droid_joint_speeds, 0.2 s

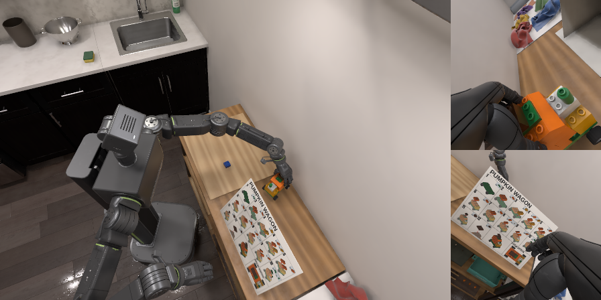R joints 124 99 -91 131 -78 81 -170, 360 -340 1151, 0 0 -100, 91 42 0, 81, tips 13 -10 103, 18 89 104, 3 90 105, -11 90 102, -24 88 86. L joints 82 24 -86 46 101 -52 -29, 701 154 949, -1 1 -100, -72 70 1, 59, tips 13 -5 105, 17 -78 107, 3 -75 105, -11 -75 102, -23 -75 92. Torso joints 738. Base. Camera 456 -440 2068, -4 55 -83, 99 11 2

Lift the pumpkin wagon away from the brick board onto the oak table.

[0.00, 0.00, 0.00, 0.01, 0.00, 0.00, 0.00, 0.00, 0.000, 0.000, 0.000, 0.000, 0.000, 0.000, 0.000, 0.000, 0.000, 0.000, 0.000, 0.000, 0.000, 0.000, 0.000, -0.10, -0.05, 0.04, -0.10, -0.01, 0.06, -0.09, 0.46, 0.000, 0.000, 0.000, 0.000, 0.000, 0.000, 0.000, 0.000, 0.000, 0.000, 0.000, 0.000, 0.000, 0.000, 0.000, 0.000, 0.000, 0.000, 0.00]
